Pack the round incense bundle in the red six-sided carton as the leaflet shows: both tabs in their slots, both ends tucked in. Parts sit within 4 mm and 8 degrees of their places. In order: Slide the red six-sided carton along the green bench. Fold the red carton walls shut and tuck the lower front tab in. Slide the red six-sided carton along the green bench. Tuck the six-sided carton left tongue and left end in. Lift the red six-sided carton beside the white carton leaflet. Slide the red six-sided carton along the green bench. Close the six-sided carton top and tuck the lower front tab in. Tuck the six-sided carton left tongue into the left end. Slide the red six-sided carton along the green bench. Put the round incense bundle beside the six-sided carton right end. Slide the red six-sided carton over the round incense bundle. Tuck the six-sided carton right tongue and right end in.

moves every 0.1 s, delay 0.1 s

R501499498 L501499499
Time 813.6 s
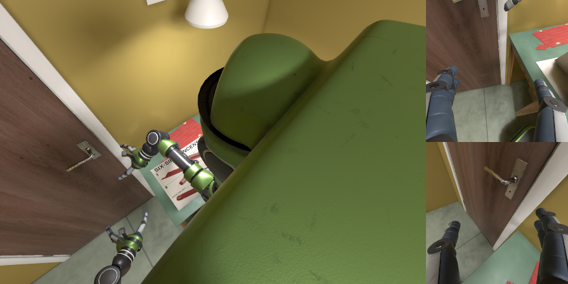C558 R398691343415551511498476597126t500425646i512574647m488574647e514655293 L413708280455554571589516544126t500575645i512426647m488426647e488654172 E436558

R506495501503501500500 L501498495500499501500
R512485504508501499500 L499492488500497501500
R525469510516503497500 L496483475501494502500
R539454516525505495500 L494474462501491504500
R552444521531508494500 L492467452502489505500
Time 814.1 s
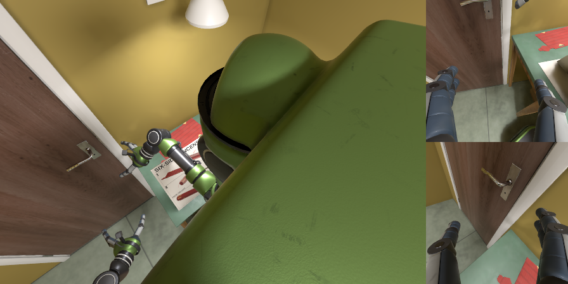C558 R402684345416551518499465594126t500425646i512574647m488574647e517656290 L412704275452553570587517547126t500575645i512426647m488426647e491653170 E436558

R561441524534510494500 L491463448502487505500
R567443524535512494500 L489462446502486505500
R570447523535514493500 L489462447502486506500
R565457519531514494500 L490466453501488505500
R554468514525512496500 L492473462501490504500
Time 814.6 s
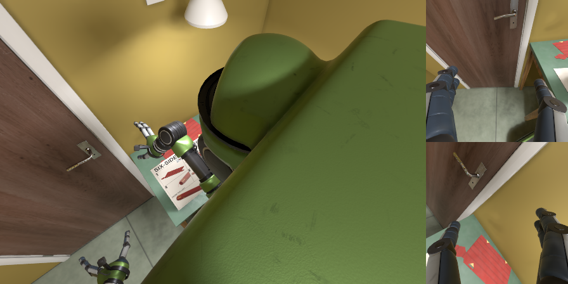C558 R427661356425541552506426567126t500425646i512574647m488574647e529655278 L406689255437547561576521562126t500575645i512426647m488426647e508647168 E436558

R537481508516509497500 L495483475
R521491504 L498492486500496502500
hold
hold
hold
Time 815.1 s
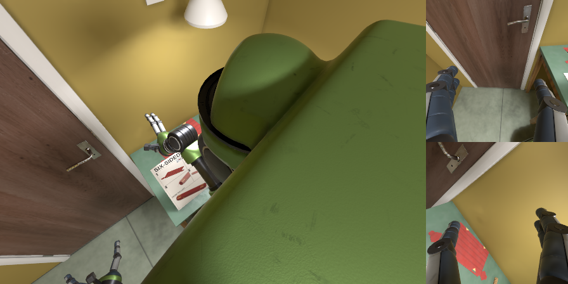C558 R438654359432533566509415552126t500425646i512574647m488574647e536653269 L404682246431545556570523567126t500575645i512426647m488426647e516644172 E436558

hold
hold
hold
R504503499 L503502498
R505504499 L503503497
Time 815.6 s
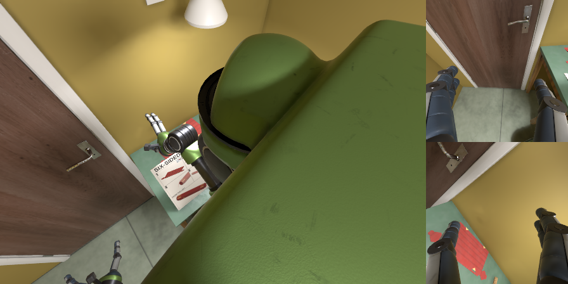C558 R438654359433533566509415552126t500425646i512574647m488574647e536653269 L404682246431545556570523568126t500575645i512426647m488426647e516644171 E436558

L503503497
hold
hold
hold
R503504497499503498500t500503500i500497500m500497500 L499500509500501499500t500497500i500503500m500503500
R503509493498507496500t500512500i500488500m500488500 L496497522t500495500i500505500m500505500
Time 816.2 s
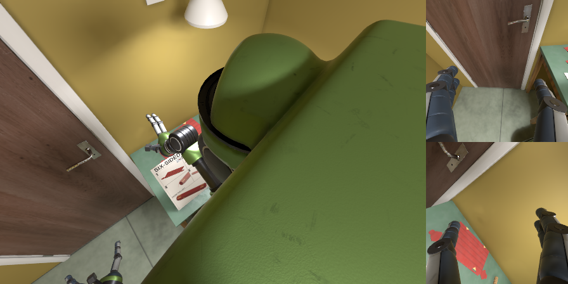C558 R439654359433533566509415552126t500425646i512574647m488574647e537653268 L405683246431545556570523568126t500575645i512426647m488426647e517643171 E436558

R504515486496513492500 L490493543501502498500t500495500i500505500m500505500
R506519481496519489500t500511499i500489499m500489499 L486489560501503498500t500497501i500502501m500502501
R509519476498523489500t500511499i500489499m500489499 L483486572501503497500t500489503i500508502m500508502
R512516474501526490500t500511500i500489500m500489500 L483483578500503496500t500497501i500503501m500503501
R516511472505527493500t500512500i500488500m500488500 L483483580500503496500t500493501i500506501m500506501
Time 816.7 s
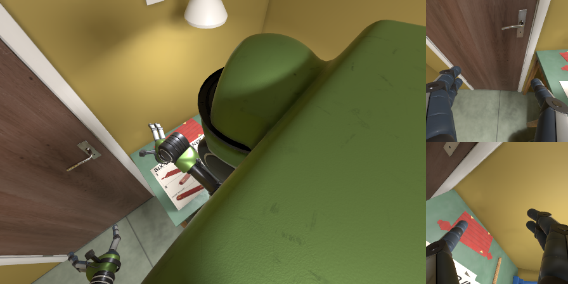C558 R441660354450542576510416553099t500441645i512557646m488557646e541653272 L400680264433547558572521566118t500568647i512432648m488432648e500650168 E436558

R517505470508527496500t500513500i500487500m500487500 L483483580500504496500t500490501i500508501m500508501
R518500468511526501500t500512500i500488500m500488500 L483483579501504496500t500505498i500496498m500496498
R517495466514524505500t500512500i500488500m500488500 L483483579501504496500
R517493463516522510500t500512500i500488500m500488500 L482483579500504496500i500493498m500493498
R515490461517520515500t500508500i500493500m500493500 L482483579500504496500
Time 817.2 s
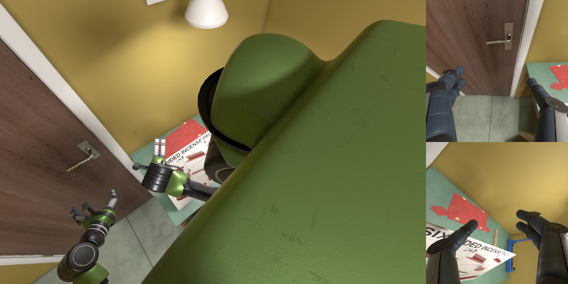C558 R448661342484535592523410538063t500459645i512539647m488539647e548652282 L392673296439550561576516563113t500565647i512435647m488435647e475656185 E436558

R514490459517517520500t500507499i500494499m500494499 L482483579500503496500
R513490457517514524500t500503500i500497500m500497500 L482484578500503496500
R512492455516511527500t500506499i500495500m500495500 L482484578500503497500
R511493454515508530500t500516496i500488498m500488498 L482483577501504497500
R510496453513504533500t500502500i500498500m500498500 L483483577501504496500
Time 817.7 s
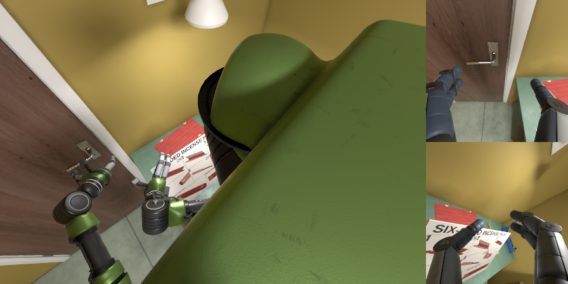C558 R454656327501510599553416508043t500470645i512530646m488530646e549652294 L384666329444553564580512559119t500569646i512433647m488433647e455651211 E436558

R510498454511501534500t500496502 L483483573500504496500
R508501461508499530500 L487486561500503497500
R506503470505498523500 L491489545500503498500
R504503481503498514500t500499500 L495494524
R503502488 L499496509
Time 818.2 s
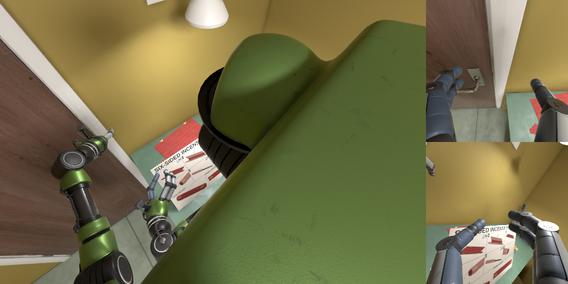C558 R457654311502497600584446496039t500471646i512528646m488528646e545652303 L377660358450556566583508556119t500569646i512433647m488433647e442636235 E436558

hold
L502498498501500500500
hold
hold
hold
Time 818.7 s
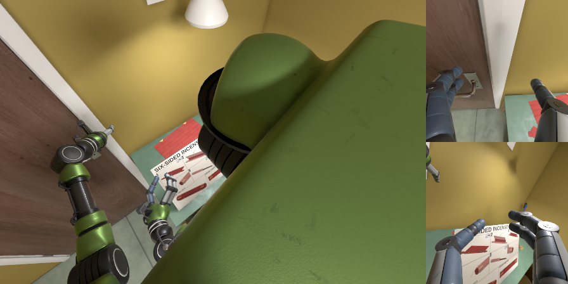C558 R457655309502496600587451497040t500471646i512528646m488528646e544652304 L376660361451556567583507555119t500569646i512433647m488433647e441634238 E436558

hold
hold
R501501495 L501496499
R501500494 L500495499
L500494499
R501501495
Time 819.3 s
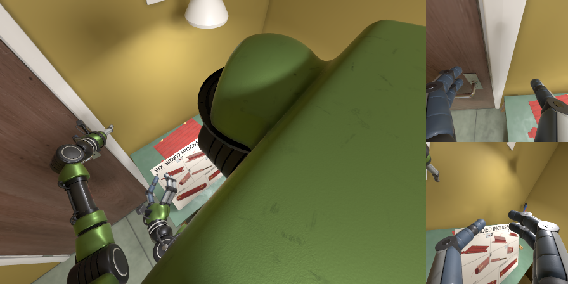C558 R457655309502496600587451497040t500471646i512528646m488528646e544652304 L376659361451556567583507555119t500569646i512433647m488433647e441634238 E436558

R501501496
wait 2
L502496499 B500502498
B502508489
L502495498 B505517475
B508526460
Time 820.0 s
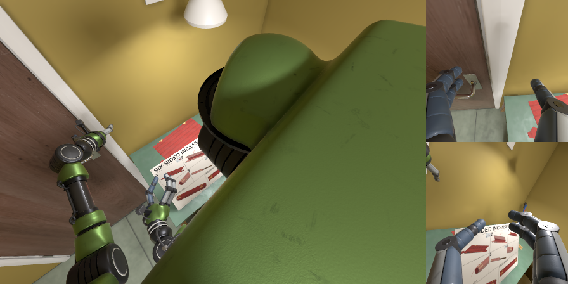C558 R457655308502496600587451497040t500471646i512528646m488528646e543652303 L376659361451556566583508555119t500569646i512433647m488433647e440634238 E436558

L499495496 B511535448
B513542438
B515546432
B515548428
B515548428
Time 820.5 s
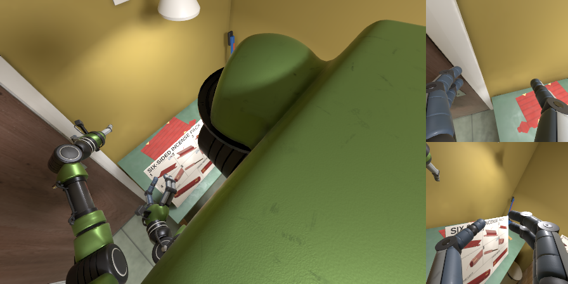C558 R456655308501496600587451497040t500471646i512528646m488528646e543652303 L375659361451556567583507555119t500569646i512433647m488433647e440634238 E436558

B515546431
B514541438
L503501499 B511535448
B508527460
L504500500 B505518473
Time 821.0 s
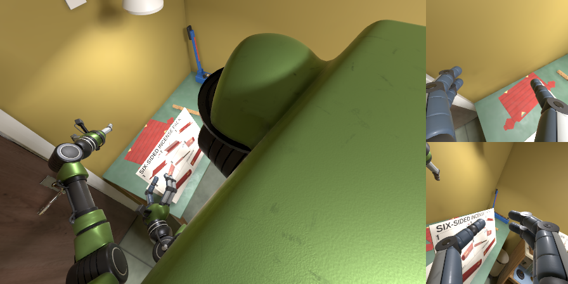C558 R457655309502496600587451497040t500471646i512528646m488528646e544652304 L376658362451556567583507555119t500569646i512433647m488433647e441633239 E436558

B502508487
L505496502 B503505493
L505494502 B507512487
L502493501 B513523475
B519532465
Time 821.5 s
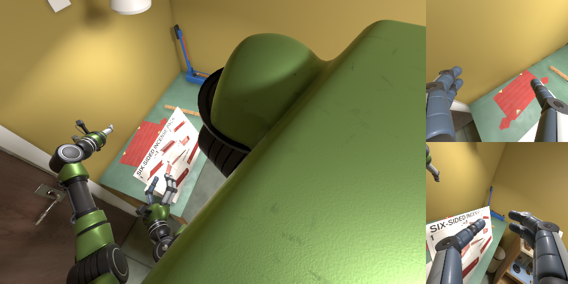C558 R456655308502496600587451497040t500471646i512528646m488528646e542652303 L375659361450556566583508555119t500569646i512433647m488433647e439634237 E436558

L495499492 B524541456
B528548449
B532552443
L503493501 B534554439
L503502507 B535556436
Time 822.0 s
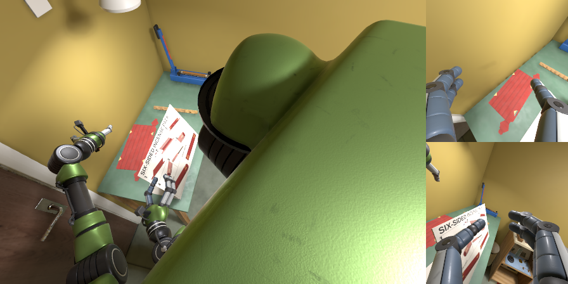C558 R456654309501495600587451496040t500471646i512528646m488528646e542652306 L375658362450555567583507555119t500569646i512433647m488433647e439633241 E436558

L501508513 B535556437
L498511513 B533553440
L498508507 B531549445
B526542451
B521536459
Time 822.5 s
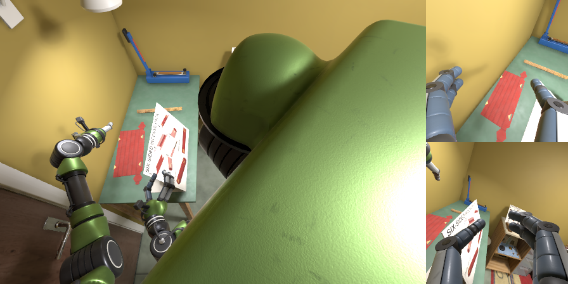C557 R452655313502496600587451496040t500471646i512528646m488528646e539651306 L371658367451556567583508555119t500569646i512433647m488433647e433629246 E436558

B516529469
L495501496 B511521479
B506510490
hold
hold
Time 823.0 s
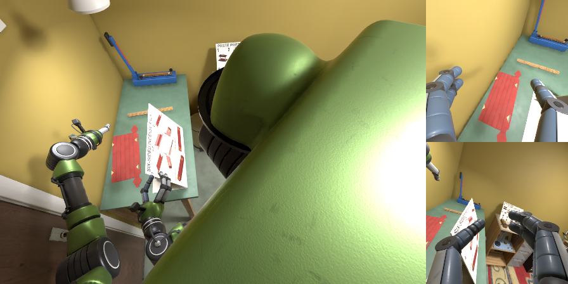C557 R450654313502495600587450496040t500471646i512528646m488528646e536652306 L368658366451555567583507555119t500569646i512433647m488433647e430629248 E436558

hold
hold
hold
hold
hold
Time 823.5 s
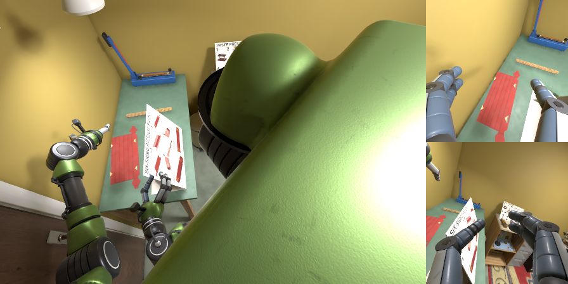C557 R448655311502496600587451497040t500471646i512528646m488528646e533652303 L367658365450556567583508555119t500569646i512433647m488433647e427629245 E436558

hold
hold
hold
hold
hold
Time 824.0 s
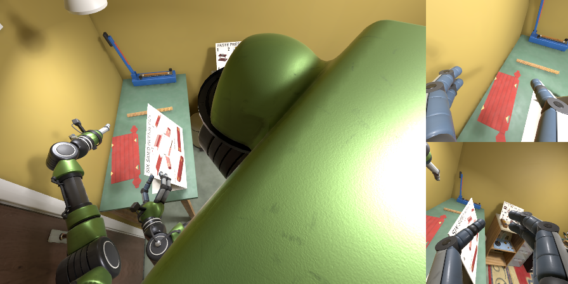C557 R449655312502496600587451497040t500471646i512528646m488528646e534652304 L368658365451556567583508555119t500569646i512433647m488433647e428629246 E436558

hold
E512500
E537500
E571499
E601499
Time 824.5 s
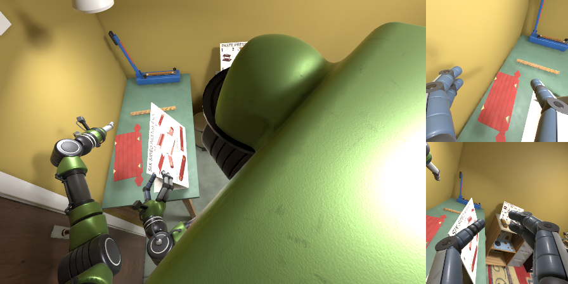C557 R453655314506496600587451492040t500471646i512528646m488528646e538652302 L374658372454556569586508551119t500569646i512433647m488433647e429628249 E439558

E619499
E620499
E603499
E571499
hold
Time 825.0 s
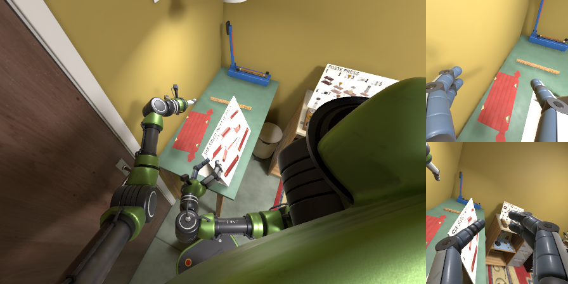C557 R503655327560496580568451446040t500471646i512528646m488528646e568652271 L469659418499556583600508496119t500569646i512433647m488433647e448629286 E472557

hold
hold
hold
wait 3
R499501498 L500500498
R500504498e499504500 L500503498e500503501
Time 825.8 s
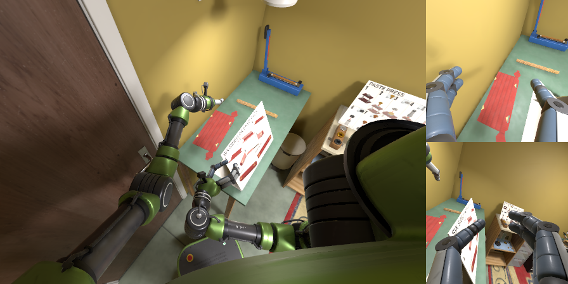C557 R516655326570496571561451438040t500471646i512528646m488528646e572652261 L493659420510556582598508483119t500569646i512433647m488433647e455629292 E480557

R500508498e499509500 L500508498e500508501
R500514499e500516500 L499514498e500514501
R499519499e499521500 L499519499e500520501
R499524499e499525500 L499524499e500524501
R499529499e499527500 L499528499e500526501
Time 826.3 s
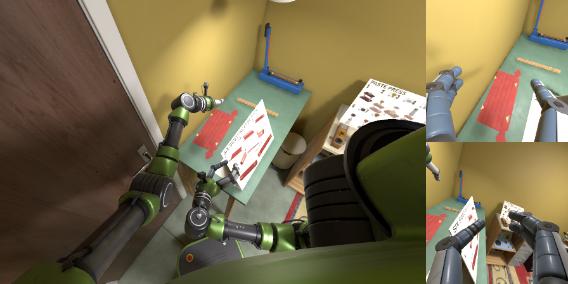C557 R516655326570496571561451438040t500471646i512528646m488528646e572652261 L493659420510556582598508483119t500569646i512433647m488433647e455629292 E480557

R500532499e500527500 L500531499e500527501
R500532498e500528500 L500531498e500527501
R500529498e500528500 L500529498e500527501
R499527498e499528500 L500527498e500527501
R499527499e499528500 L499526498e500527501
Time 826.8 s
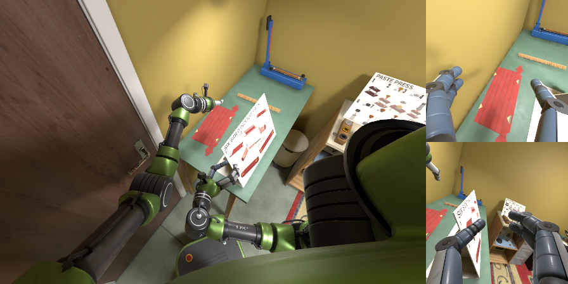C557 R516656326570496571561451438040t500471646i512528646m488528646e572652261 L493660420510556582598508483119t500569646i512433647m488433647e455629292 E480557

R499527499e499528500 L499527499e500527501
R500528499e500528500 L499527499e500527501
R500527499e500528500 L499526499e500527501
R500527498e500528500 L500527499e500527501
R499526498e499528500 L500526498e500527501
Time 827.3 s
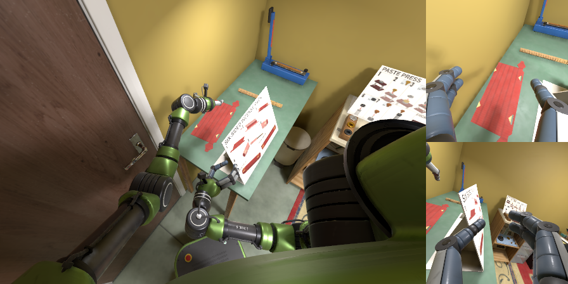C557 R516657326570496571561451438040t500471646i512528646m488528646e572652261 L493660420510556582598508483119t500569646i512433647m488433647e455629292 E480557

R499527498e499528500 L500527498e500527501
R499527499e499528500 L499526498e500527501
R500528499e499528500 L499527499e500527501
R500527499e500528500 L499526499e500527501
R500527499e500528500 L500526499e500527501
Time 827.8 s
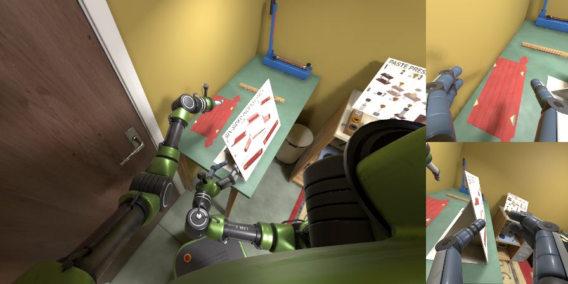C557 R515656326570496571561451438040t500471646i512528646m488528646e572652261 L493660420510556582598508483119t500569646i512433647m488433647e455629292 E480557

R499527499e499528500 L500526499e500527501
R499527499e499528500 L500527498e500527501
R499527499e499528500 L500527498e500527501
R500526498e500528500 L499526498e500527501
R500526498e500528500 L499526499e500527501
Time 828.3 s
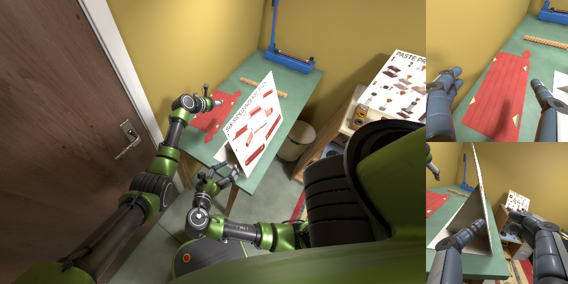C557 R515656326570496571561451438040t500471646i512528646m488528646e572652261 L493660420510556582598508483119t500569646i512433647m488433647e455629292 E480557

R500527498e500528500 L499527499e500527501
R500527499e499528500 L500526499e500527501
R499527499e499528500 L500526499e500527501
R499526499e499528500 L500525499e500527501
R499524499e499528500 L500524499e500527501
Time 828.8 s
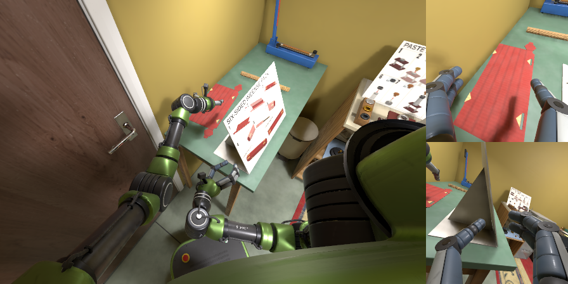C557 R516656326570496571561451438040t500471646i512528646m488528646e572652261 L493660420510556582598508483119t500569646i512433647m488433647e455629292 E480557

R500521499e499527500 L499520499e500527501
R500516499e500522500 L499515499e500521501
R500510499e500514500 L499510498e500513501
hold
hold
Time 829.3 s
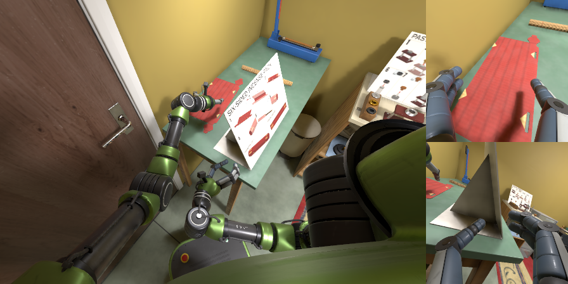C557 R516654326570496571561451438040t500471646i512528646m488528646e572652261 L493658420510556582598508483119t500569646i512433647m488433647e455628292 E480557

L500500499
hold
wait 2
R503498501500499500500t500503500i500498501m500498501
R507495504499497501500t500511500i500490501m500490501
R513492510498494502500t500511500i500488500m500488500
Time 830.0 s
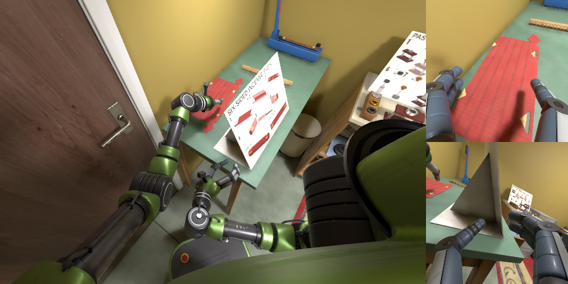C557 R516654326570496572561451438039t500471646i512528646m488528646e572652261 L493659420510556582598508483119t500569646i512433647m488433647e455628292 E480557

R518489515497492502500t500508498i500494498m500494498
R522488519496492502500t500503500i500496500m500496500
R523488521496492502500t500506498i500495499m500495499
R523491522498494502500t500514495i500489497m500489497
R521494522499496501500t500502500i500498500m500498500
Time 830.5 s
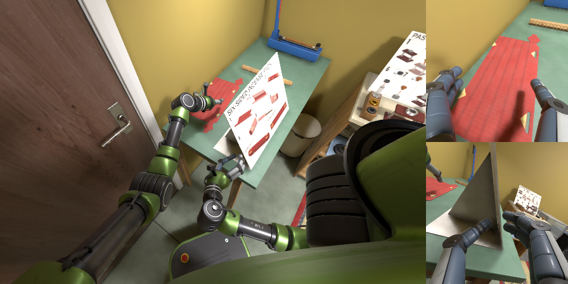C557 R523651333563501578568450446017t500483645i512517646m488517646e582649255 L493659420510556582598508483119t500569646i512433647m488433647e455629292 E480557

R517497519t500495502i500503501m500503501
R513498514500499500500i500505502m500505502
R507499508
hold
hold
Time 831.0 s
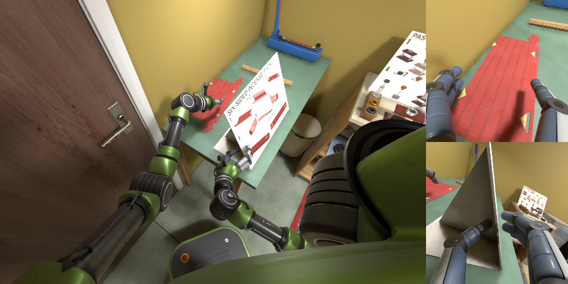C557 R530649340560503580570450449015t500483645i512516646m488516646e584646245 L493659420510556582598508483119t500569646i512433647m488433647e455628292 E480557

hold
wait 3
R500499501
hold
hold
hold
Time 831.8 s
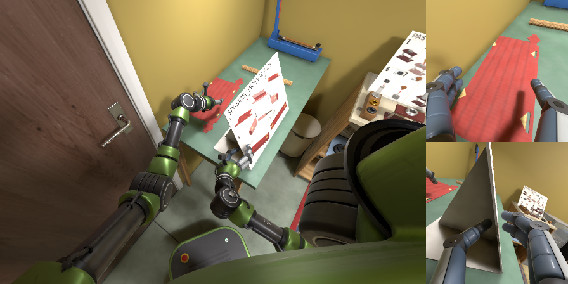C557 R530649341560503580570450449016t500483645i512516647m488516647e583646245 L493659420510556582598508483119t500569646i512433647m488433647e455628292 E480557

R499499499t500501500i500498500m500498500
Rt500504500i500495500m500495500
hold
Rt500504500i500495500m500495500
Rt500504500i500495500m500495500
Rt500504500i500495500m500495500
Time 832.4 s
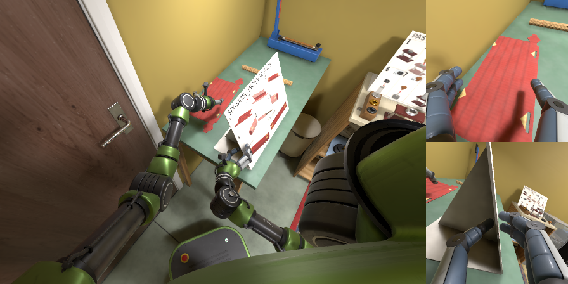C557 R530649341560503580570450449006t500487645i512511647m488511647e583646245 L493659420510556582598508483119t500569646i512433647m488433647e455628292 E480557

Rt500504500i500495500m500495500
Rt500505501i500499500m500499500
Rt500501499i500498499m500498499
Rt500505497i500494497m500494497
Rt500510494i500490495m500490495
Rt500512494i500489495m500489495
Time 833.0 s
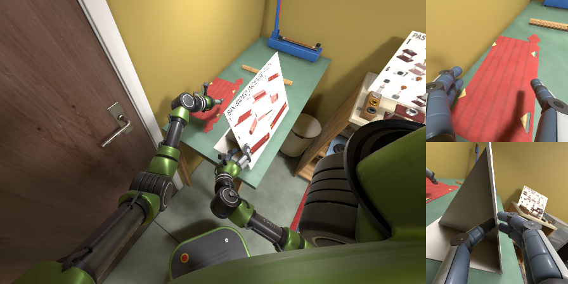C557 R530649341560503580570450449000t500491645i512508647m488508647e583646245 L493659420510556582598508483119t500569646i512433647m488433647e455628292 E480557

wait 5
R502499502
R506499508
R513499517
R519499526
R524499533
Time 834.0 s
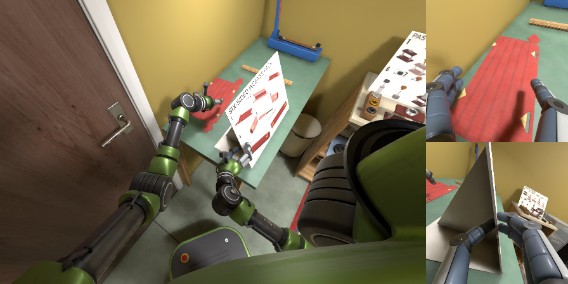C557 R532649344560503580570450449000t500492645i512507646m488507646e582646242 L493659420510556582598508483119t500569646i512433647m488433647e455628292 E480557

R526499536
R527499537
R528499538
R528499538
R527499537
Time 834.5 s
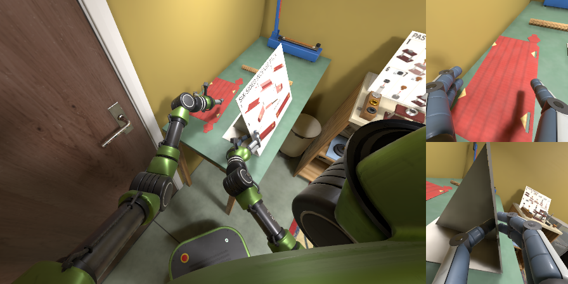C557 R542649359560503580570450449000t500492644i512507646m488507646e568648234 L493659421510556582598508483119t500569646i512433647m488433647e455628292 E480557

R524499532
R519499525
R512499515
R506499507
hold
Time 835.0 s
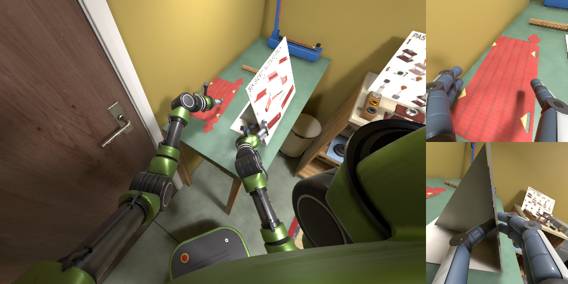C557 R551649372560502580570450449000t500492644i512507646m488507646e557651236 L493659420510556582598508483119t500569646i512433647m488433647e455628292 E480557

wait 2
Rt500507497i500494497m500493497
Rt500502499i500498499m500498499
Rt500499500i500501500m500501500
Rt500498500i500502500m500502500
Rt500497500i500503500m500503500
Rt500495500i500507500m500507500
Rt500486500i500514500m500514500
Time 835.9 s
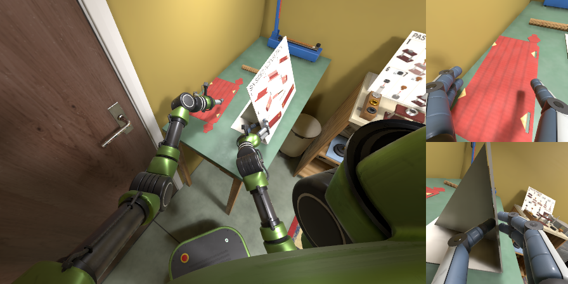C557 R552649372560503580570450449003t500489645i512509646m488509647e556651237 L493659420510556582598508483119t500569646i512433647m488433647e455628292 E480557

Rt500487500i500514500m500514500
hold
Rt500496501
Rt500498501
hold
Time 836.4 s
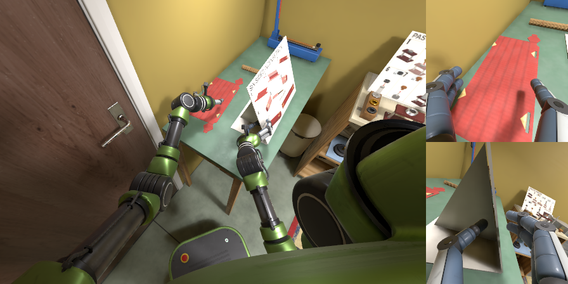C557 R552649372560503580570450449033t500474645i512524646m488524647e556651237 L493659420510556582598508483119t500569646i512433647m488433647e455629292 E480557

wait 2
R498499497 L500501498
R494499491 L501509497
R488499482 L502517496
R481501470498500501500 L503523496500499500500
R477503459495501503500 L502523496
R479508451491503505500 L501520497
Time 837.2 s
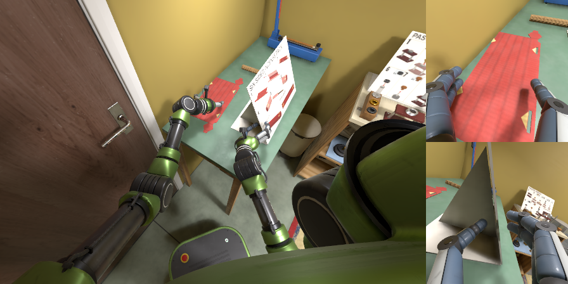C557 R549649368560503580570450449034t500474646i512525646m488525647e560650234 L494663420510556582598508483119t500569646i512433647m488433647e456629292 E480557

R485513448486505507500 L500515498
R490517448483506508500 L500512498
R494518452482506509500 L500510499
R496516461484506508500
R498512471488504506500 L499504499
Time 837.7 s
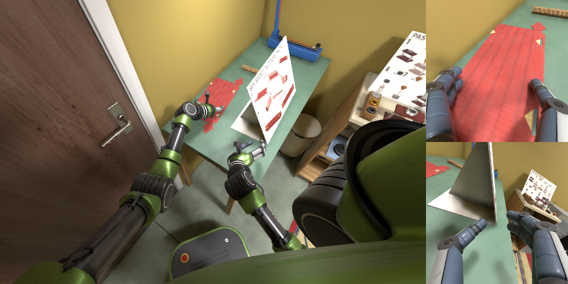C557 R542655348563523574573448455034t500474646i512525646m488525647e574646232 L495670420509555583598507484119t500569646i512433647m488433647e456629292 E480557

R498507484493503503500
hold
R499501497
Lm500499500
hold
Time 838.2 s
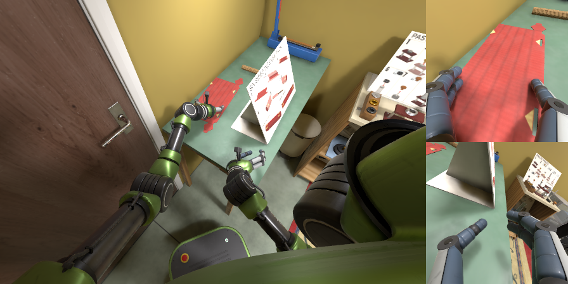C557 R542659341564534569573447458034t500474646i512525646m488525647e578645234 L494670420510555583598507484119t500569645i512433647m488433647e456629292 E480557

hold
L499504494498499502500
L498504488496498502500
L497504477493496502500
L495504465489494502500
L494504457487492502500
